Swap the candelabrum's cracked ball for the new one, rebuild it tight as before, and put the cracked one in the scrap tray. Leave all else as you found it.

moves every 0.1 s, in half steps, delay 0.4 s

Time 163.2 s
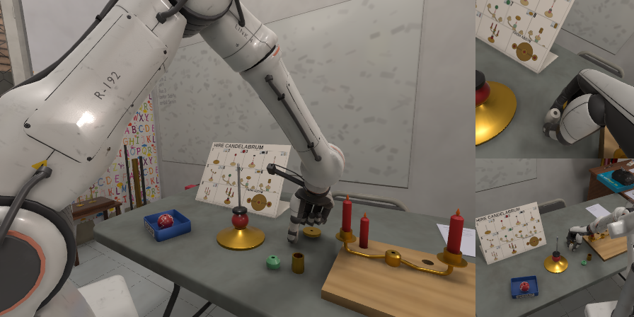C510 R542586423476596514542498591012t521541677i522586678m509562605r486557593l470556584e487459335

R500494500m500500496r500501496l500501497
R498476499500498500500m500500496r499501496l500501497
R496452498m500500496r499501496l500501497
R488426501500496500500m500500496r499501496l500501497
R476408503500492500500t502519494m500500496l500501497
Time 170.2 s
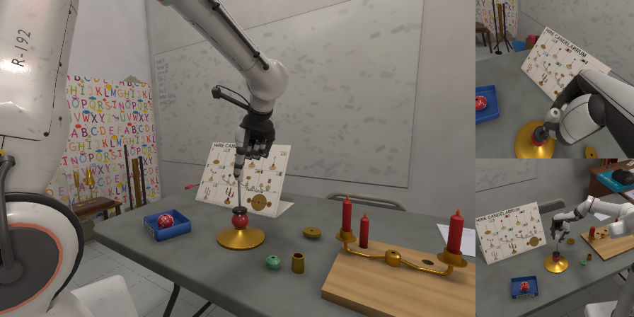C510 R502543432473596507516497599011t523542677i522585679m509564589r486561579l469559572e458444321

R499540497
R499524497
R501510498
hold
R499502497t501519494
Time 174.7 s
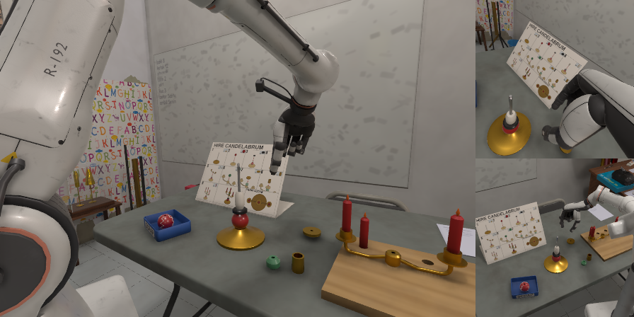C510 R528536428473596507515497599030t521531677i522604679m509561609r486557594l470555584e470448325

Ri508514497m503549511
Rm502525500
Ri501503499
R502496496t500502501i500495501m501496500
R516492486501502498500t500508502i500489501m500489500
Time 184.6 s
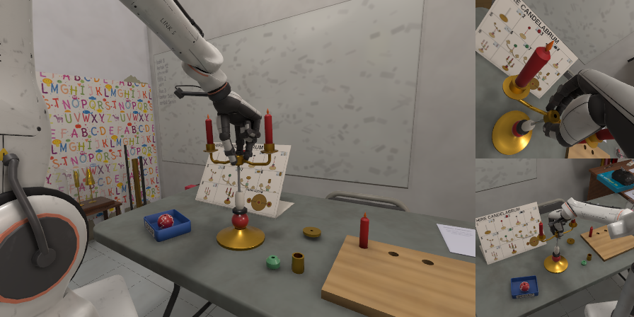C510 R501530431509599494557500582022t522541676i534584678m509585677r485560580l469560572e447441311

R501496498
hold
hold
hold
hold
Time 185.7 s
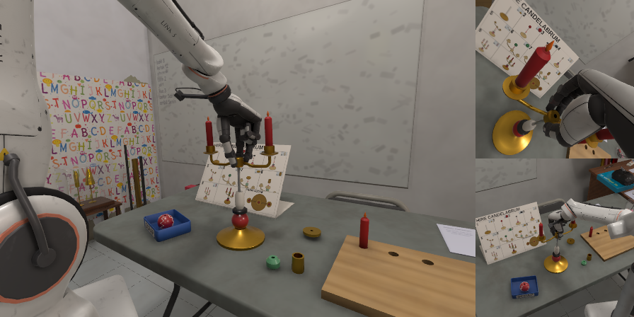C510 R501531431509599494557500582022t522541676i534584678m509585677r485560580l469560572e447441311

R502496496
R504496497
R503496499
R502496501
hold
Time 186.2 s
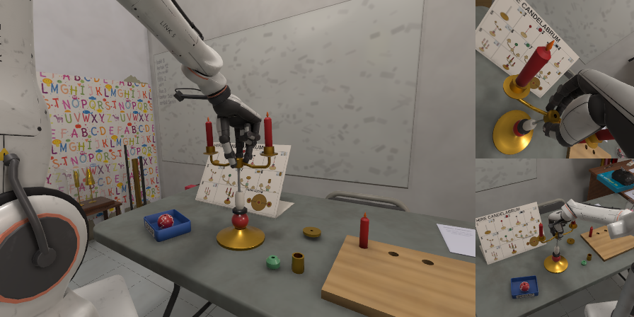C510 R501531431509599494557500582022t522541676i534584678m508585678r486561579l469560572e447441311

R499496502
R497496501
R498498499
R499502497
R500504496
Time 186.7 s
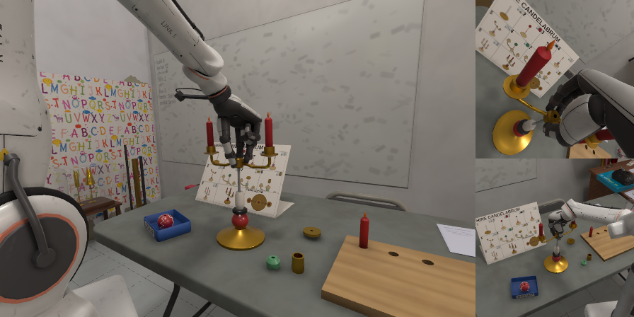C510 R501532432508599494557500582022t522541676i534584678m508584678r486561579l469560572e447441312

hold
hold
R501496498
hold
R499502497
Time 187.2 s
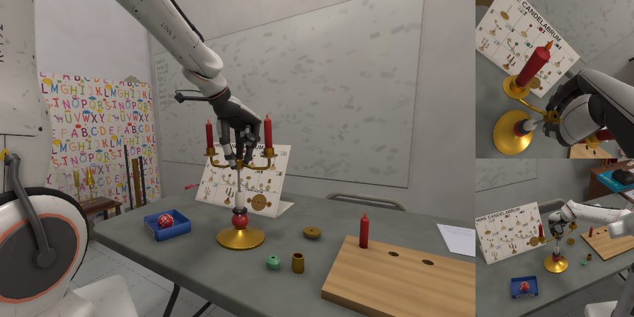C510 R501533431509599494557500582022t522541676i534584678m508584678r486561579l469560572e447441311

R499516497
R501534498500502500500
R501552498500504500500
R499556497501504498500
R499552497501504498500
R499540497
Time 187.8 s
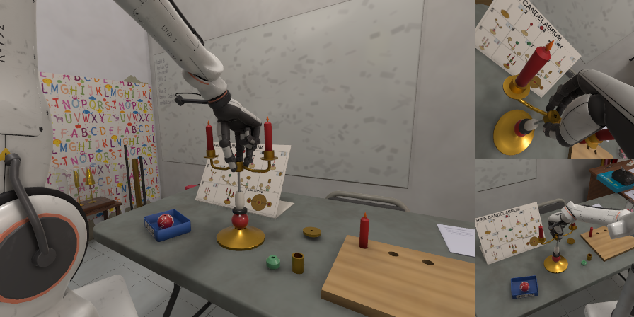C510 R501539431508599494558500582022t522541676i534584678m508584678r486561579l469560572e447441313

R501524498502502501500
R501510498
R499502497
hold
hold
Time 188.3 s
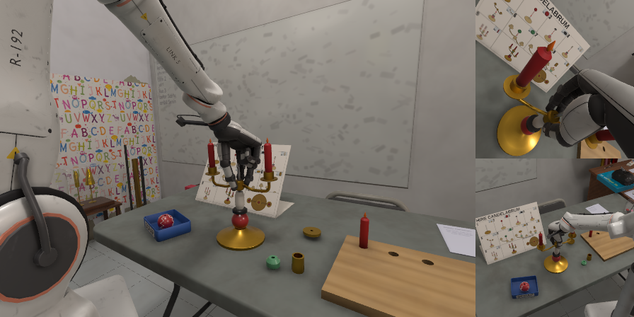C510 R501550432508599494560500580022t522541676i534584678m508584678r486561579l469560572e449442318

R499500497500498500500t501514497i498492498m500495498
R501500498500496500500t500502500i500499500m500499500
Rt500499500i500501500m500501500
R500500496498502499500t500499500i500502500m500502500
Rt500499500i500502500m500502500
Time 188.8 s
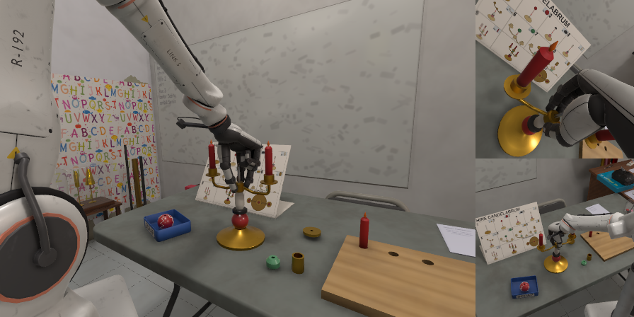C510 R501551432508599494559500581022t522541677i534584678m508584678r486561579l469560572e449442318

R501494498500502500500t500498500i500502500m500502500
R501474498t500493500i500511500m500510500r500499502l501498503
R499452497t500489500i500516500m500516500r500499505l500498505
R499428497t500488500i499517500m500516500r500496507l501497508
R501414498t500494500i499510500r500498508l501498507
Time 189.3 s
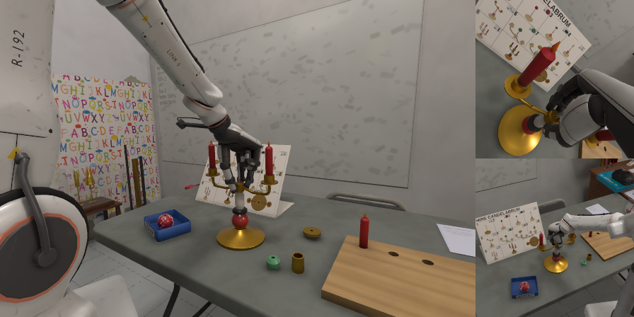C510 R501550431508599493560500580029t521538677i534587678m508588678r486561579l469560572e449442318

R501408498t500499500r500500506l500500504
R498418495r500501505l500500502
R493432478r500500503l501500502
R487442460r500500503l501499503
R482448432500496500500r500499502
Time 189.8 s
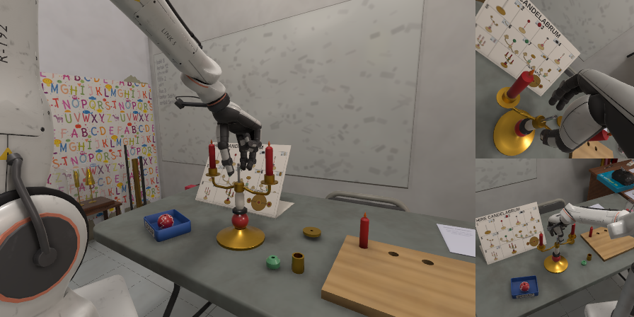C510 R501531431509599494560499580058t521526677i533606678m508605678r486558589l469556581e447441311

R484452410501492503500
R501456403500486504500
R524466406500480504500
R553486428501478507500
R575504442501476507500
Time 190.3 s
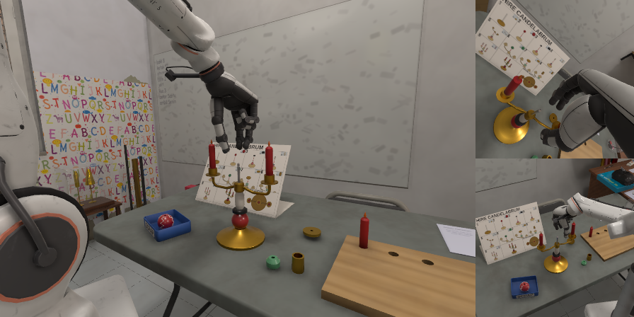C510 R497516418509600495557499582057t521527677i533606678m508605678r486557593l470556584e441441295

R580530454499476506500
R579552458500474504500
R563574461502474505500
R546590463502474505500
R530600468501476503500
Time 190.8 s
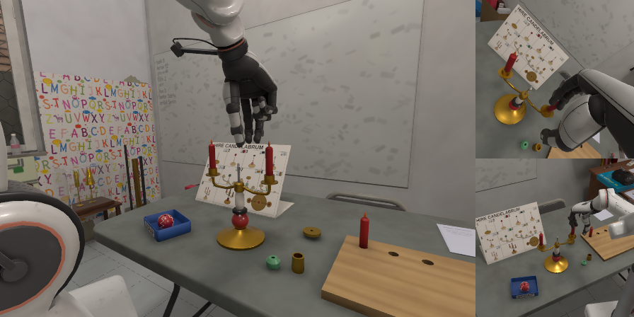C510 R513516398504600499536500593057t521527677i533606678m508605678r486557593l470556584e433442291

R517604477499480502500
R507600486499486502500
R502594492
R499584497501498498500
R496584498
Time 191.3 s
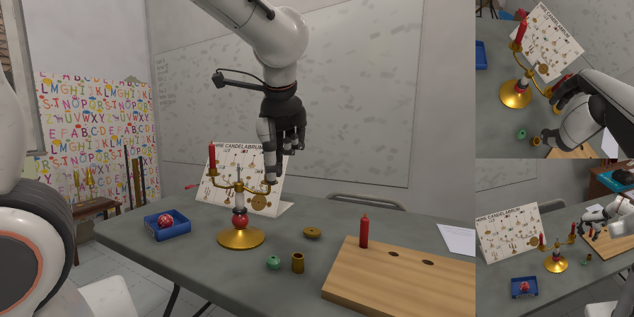C510 R522538391500600500516500599057t521527677i533606678m508605678r486557593l470556584e442441302

R498584499
R498582499
R498570499
R498550499
R498530499
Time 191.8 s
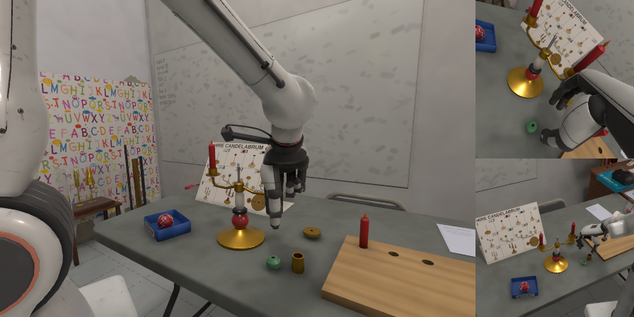C510 R523563391500600500513500599057t521527677i533606678m508605678r486557594l470556584e453441310

hold
hold
hold
hold
hold
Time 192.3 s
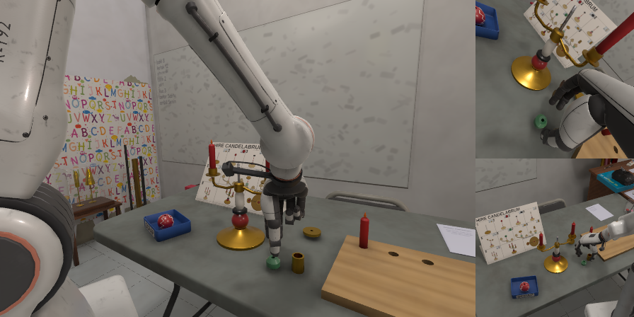C510 R523576391500600500513500599057t521527677i533606678m508605678r486557594l470556584e460443314

R498500499
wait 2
R498508499t500502500i500499500m501499500
R496520500t500506500i500495500m501495500
R496532500
R496538500t500505500i500495500m500495500
R496540498t500505500i500495500m500495500
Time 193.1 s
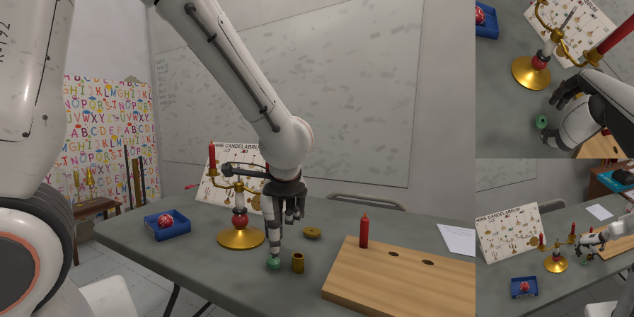C510 R523576391501600500513500599057t521528677i533606678m509605678r486557594l470556584e460443315

R498536499502500501500t500505500i500495500m500495500
R501528498t500505500i500494500m500495500
R501518498t500505500i500494500m500495500
Rt500505500i500494500m500495500
Rt500505500i500494500m500495500
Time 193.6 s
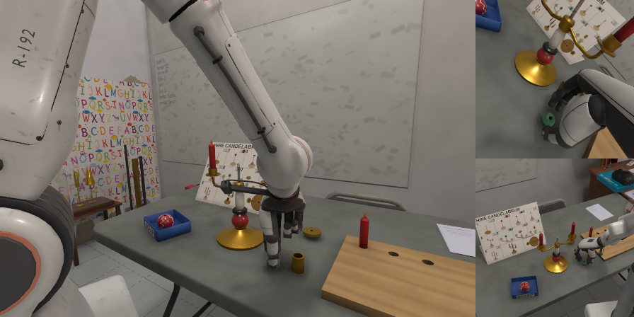C510 R522588391499600500513500599038t522537677i533597678m509596678r486557594l470556584e467445319

R498498499t499500500i500494500m500494500
Rt500505498i500497499m500498499
Rt501515496i499495498m499495497r500501497l501500497
Rt502524493i499492497m499493496r500500496l501501496
Rt502524493i498490497m499491496r500500496
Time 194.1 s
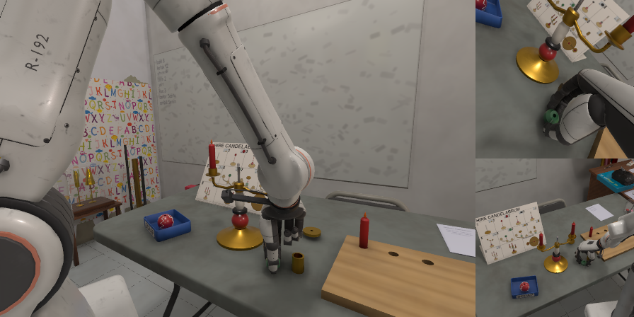C510 R522589391500600500513500599029t521540677i534590679m509590679r486557594l470556584e469446320

Ri498488496m500490496r500500496l501501496
Rt502521494r500500496
Rr500501496l501501497
R501494498r500501496l500501497
R501476498
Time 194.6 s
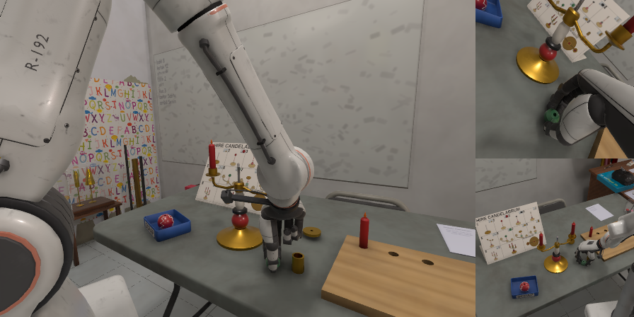C510 R522589391500600500513500599025t522544676i534590678m508590677r486557589l470557580e469446320

R499450497r499501496l500501497
R498426499
R500408500r500501497l500501497
R499398502
R496396503r500502498
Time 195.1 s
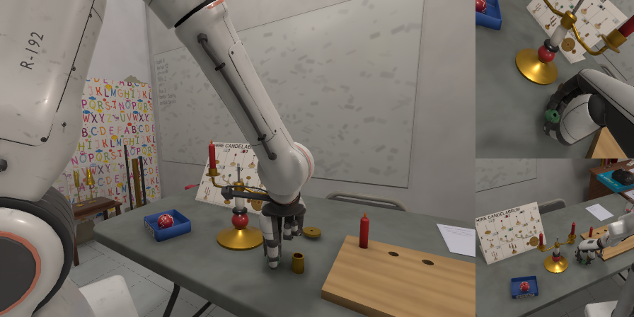C510 R522584391500600500513500599025t522543676i534589678m509590677r486558583l470558575e465445318

R494390508497502501500
R487390511
R476394515
R465398515
R450404510499502502500
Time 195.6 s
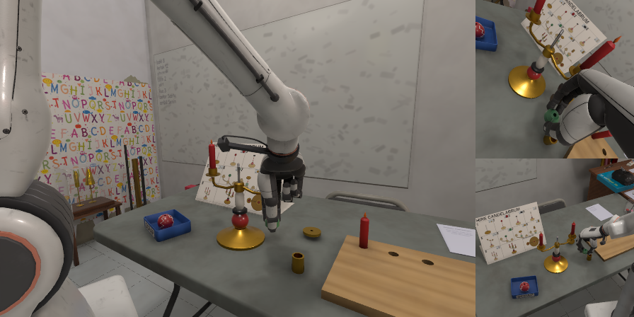C510 R521554392501600500514499599025t522543676i534589678m509590677r486560580l469559572e449441307

R435410504
R420424497
R413438498499500502500
R417454508
R434470527499500502500
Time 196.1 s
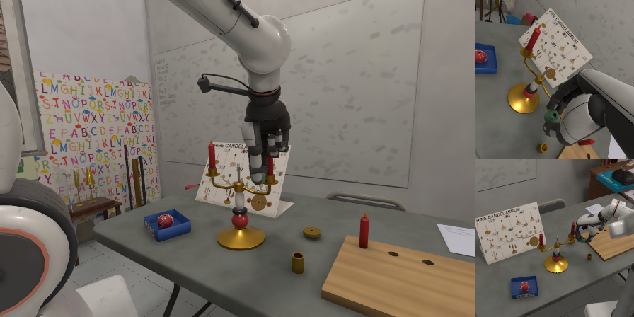C510 R507528395501600500515499599025t522543676i534589678m509590677r486560580l469559572e435442295

R465488558
R494500585
R520510601501502503500
R533514601502502501500
R540518593
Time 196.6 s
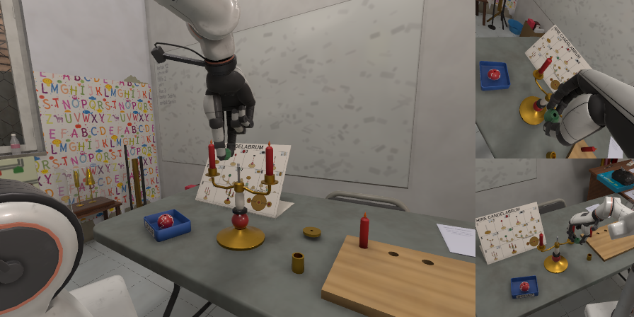C510 R491519401501600500515500599025t522543676i534589678m509590677r486560580l469559572e431444285

R540522579
R529526553
R516524526
R505512507
R503504499
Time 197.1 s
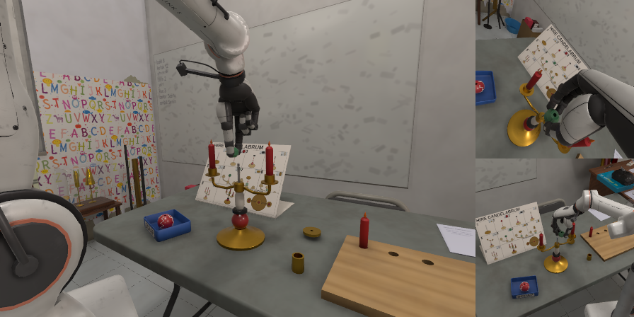C510 R499523427500600498516502599025t522543676i534589678m509590677r486560580l469559572e446441308

hold
hold
hold
hold
hold
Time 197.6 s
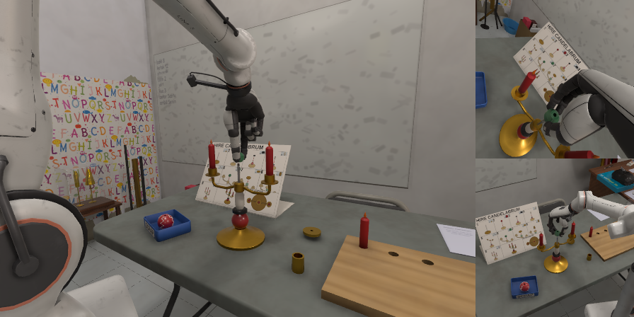C510 R501527431500600500516500599025t522543676i534589678m509590677r486560580l469559572e449441311

R500498496
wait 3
R501500498
R498504499i497487496m500491497r499501499
R498508499
R499508497
R501508498
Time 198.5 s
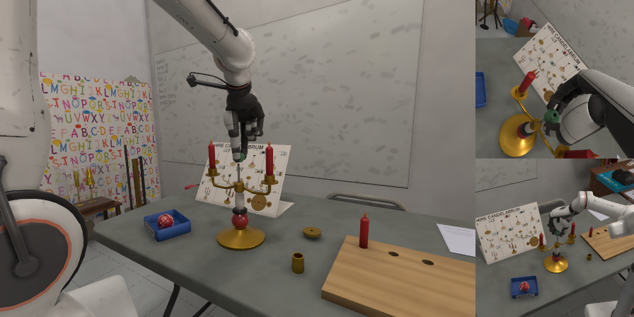C510 R501527431500600500516500599025t522543676i534589678m509590677r486560580l469559572e449441311

R501508498
R499508497
R499506497
R499506497
R499508497
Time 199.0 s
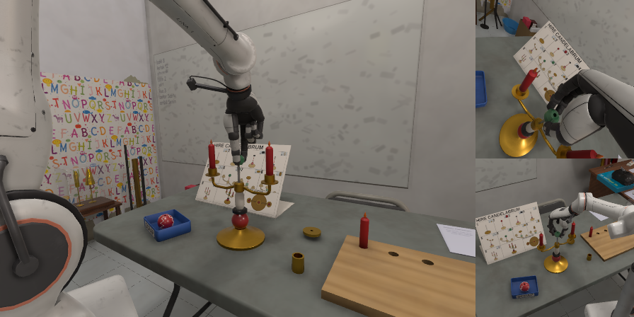C510 R501530431500600500516500599025t522543676i534589678m509590677r485561579l469559572e449441312

R499506497
R501502498
hold
hold
R499514497
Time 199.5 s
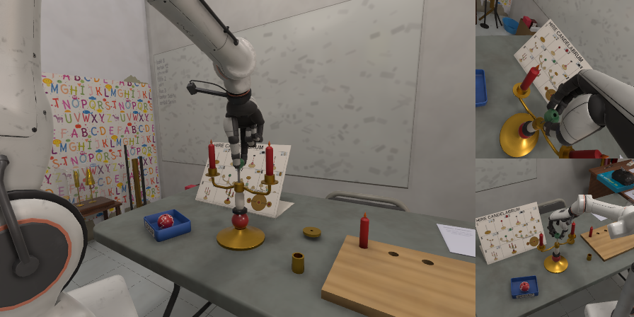C510 R501532431500600500516500599025t522543676i534589678m509590677r485561579l469559572e449441312

R499530497
R501540498
R501540498
R501532498
R499518497
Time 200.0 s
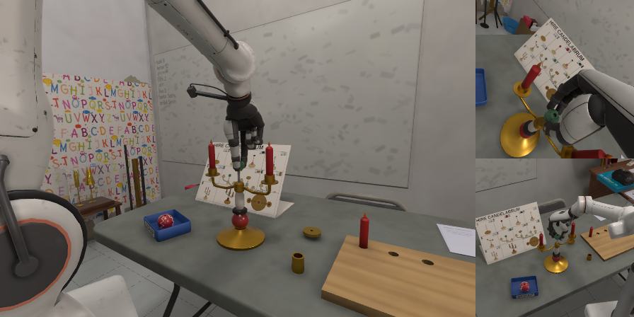C510 R501537431500600500516500599025t522543676i533589678m509589677r485561579l469559572e450441313

hold
R501500498
hold
hold
R499500497500496500500t501516495i498490497m500493497
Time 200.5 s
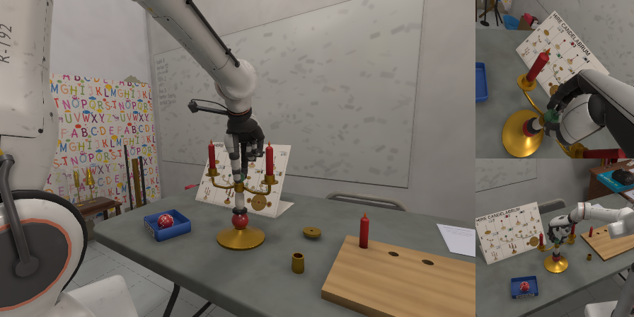C510 R501543431500600500516500599025t522543676i533589678m509589677r485561579l469559572e451442315

R499500497500494500500t500506499i499497499m500498499
R501500498500498500500t500499500i500501500m500501500
R501500498500502500500t500499500i500501500
R499498497500504500500t500499500i500502500m500502500
R499494497t500498500i500502500m500503500
R501478498t500495500i500506500m500506500r500499502l500499502
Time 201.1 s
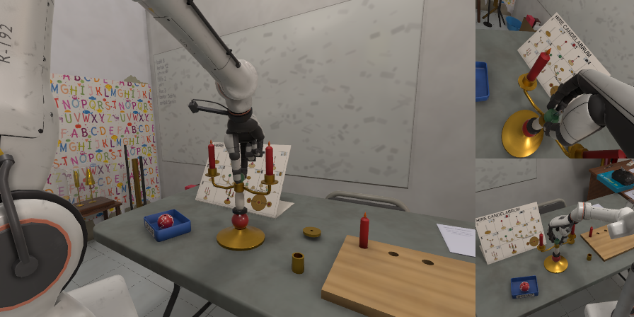C510 R501543431500600500514500599028t522541677i534591678m508590677r485561579l469559572e451442315

R501456498t500489500i500511500m500511500
R499438497t500486500i500515500m500515500r500497509l501497507
R503432499t500483500i500516500m500517500r500498506l501498505
R515448510i500512500l501498508
R530466525r500498505
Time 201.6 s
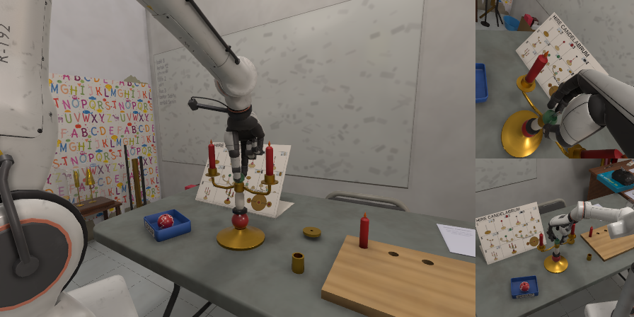C510 R501537431500600500516500599046t521533677i534600678m509600678r486560581l469558574e450442314

R554484539l501500505
R574496548r500499504
R589512542r500501502
R592524528r500501502
R589538503
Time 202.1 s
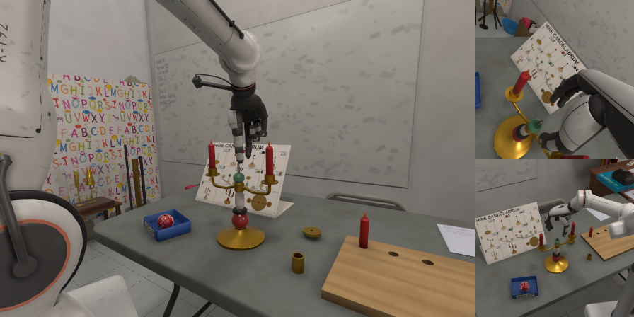C510 R507527436500600500515500599075t521519677i534615678m509614678r486556591l469555583e453442317

R584550483503498499500
R576560467
R568566461
R564572459503500499500
R560576463501498498500
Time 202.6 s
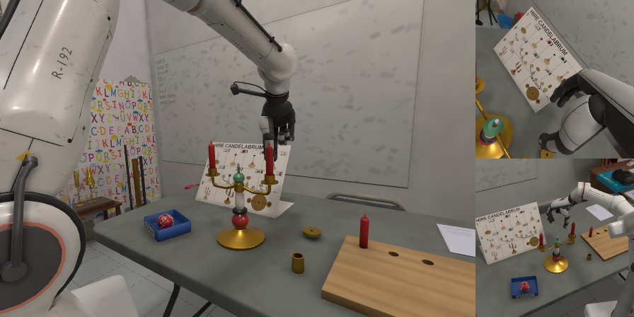C510 R534537440499600499514501599075t521518677i534615678m509614678r486557593l470556584e467449331

R559580470501498498500
R553580480
R548584487
R536580492
R523564494501498498500
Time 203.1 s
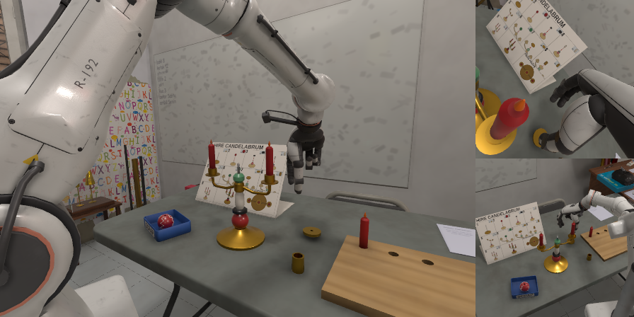C510 R549555432499600500513500599075t521518677i534615678m509614678r486557593l470556584e479454335

R508542497
R501520498
hold
hold
hold
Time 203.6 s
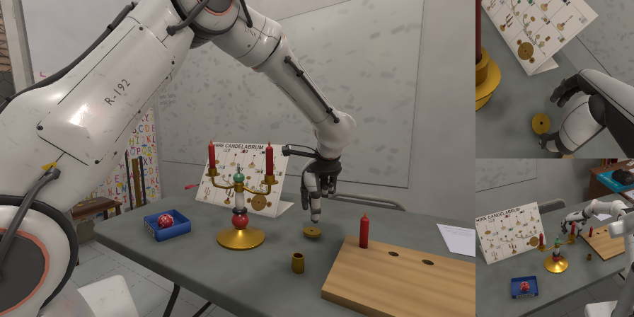C510 R558575430499600500512500599075t521518677i534615678m509614678r486557593l470556584e489462340

hold
hold
R497496501
hold
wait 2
R501508498t500505500i500495500m500495500
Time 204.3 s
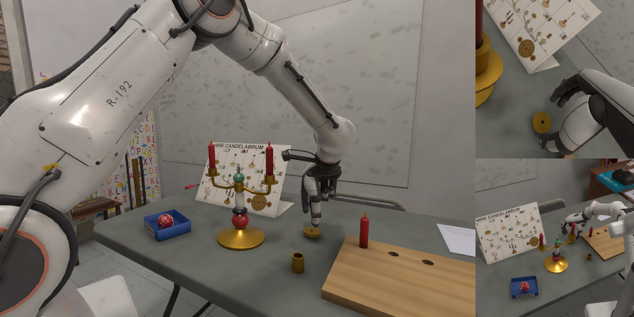C510 R558575431500600500512500599075t521518677i534615678m509614678r486557593l470556584e489462340

R501520498
R501532498t500505500i500495500
R501540498t500504500i500495500m500496500
R499542497t500504500i500495500m500496500
R499536497t500504500i500495500m500496500
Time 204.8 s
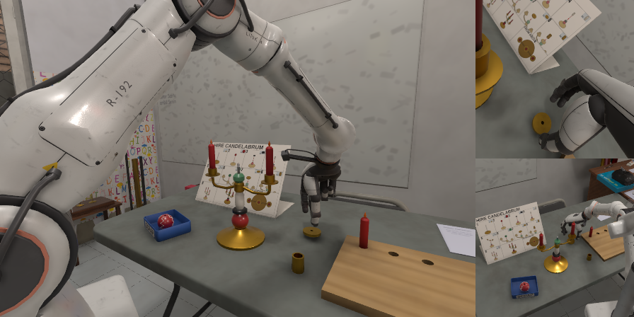C510 R558577431500600500512500599068t521522677i534611678m509611678r486557593l470556584e490463340

R499528497t500504500i500495500m500496500
R499516497t500504500i500495500m500496500
R499508497t500504500i500495500m500496500
Rt500504500i500495500m500496500
Rt499500500i500499500m500496501
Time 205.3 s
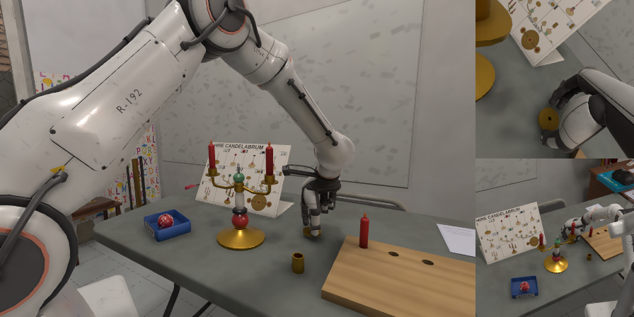C510 R558587431500600500512500599057t522527677i534604678m508605678r486557593l470556584e493467343

Rt500499500m500496501
Rt500506499i500496499m500499499
Rt501517497i499492499m500496498r500501497l500500497
Rt502526494i499488497m500492496r500500496l501500496
Rt502526494i498487497m500489496r500500496l501501496
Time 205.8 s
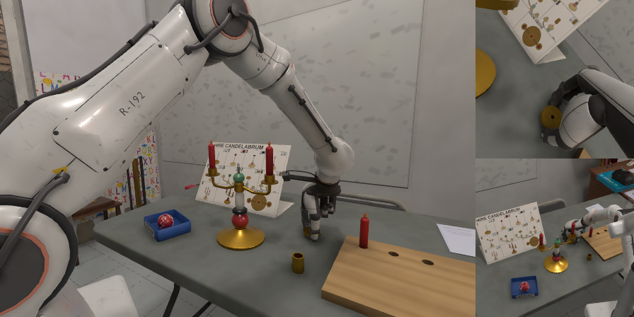C510 R558589431500600500512500599050t521528677i534600678m508599679r486557593l470556584e493467343

Rt502526494i498485496m500488496r500500496l501501496
Rr500501496
R500494500i498486497r500501496l500501497
R498476499t503526494r500501496l500501497
R498452499
R494424499500502500500r500501496l500501497
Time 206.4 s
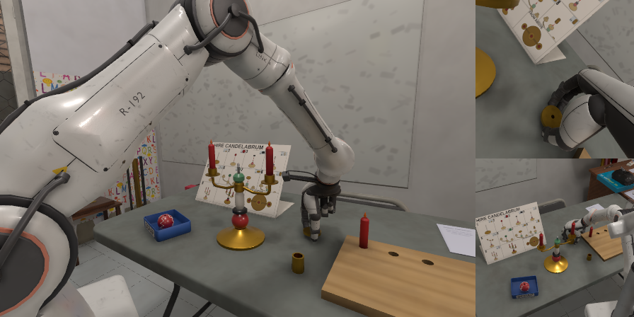C510 R558589431500600500512500599046t521532676i534599678m509599677r486557588l470557579e493467343

R489406499
R482398500r499501497l500501497
R474396502
R466400505r499502499
R462400507499502502500
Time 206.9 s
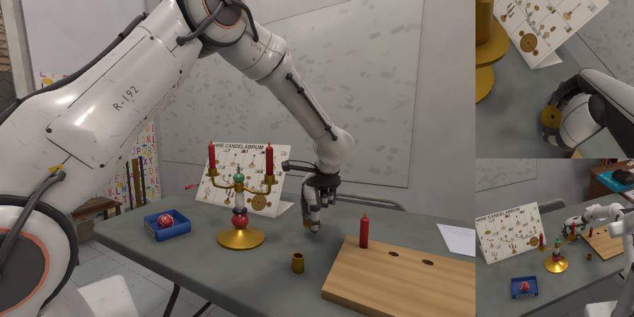C510 R558577431500600500513500599046t521532676i534599678m509599677r486558582l469559574e488461339

R457406514
R451408520
R446412526498502499500
R440416532
R432424535
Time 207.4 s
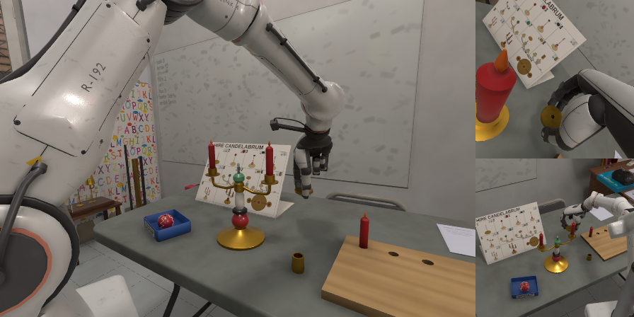C510 R549550432500600501514499599046t521532676i534599678m509599677r485560580l469559572e476452333

R427434532499500502500
R418446518
R409458502
R407476479500502500500
R410492460
